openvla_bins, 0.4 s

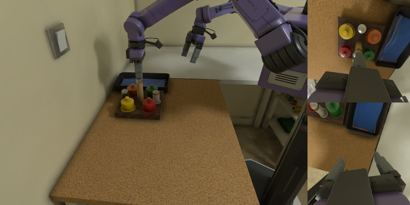R 182 -236 1023, -27 85 44, -31 -51 80, 92. L -65 -121 861, 1 83 55, 12 -55 83, 0. Base. Camera 532, -3 -84 -55

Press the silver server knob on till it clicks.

132 128 127 128 127 129 249 128 132 131 128 128 128 0 128 128 128
